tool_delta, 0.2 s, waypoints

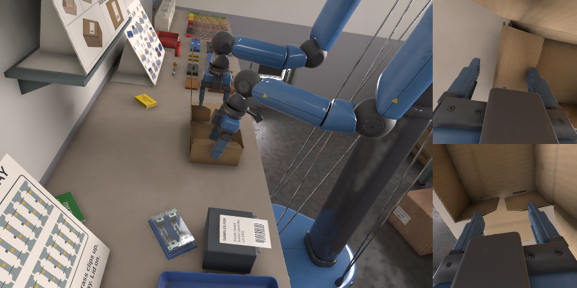R 67 536 959, 0 100 -1, -100 0 -3, 75. L 78 551 734, -25 97 -1, -6 -1 100, 80. Base. Camera 623, 9 59 80, 99 -15 0

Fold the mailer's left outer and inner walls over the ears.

R500499506501500500501 L493491524501518501499 B500500500
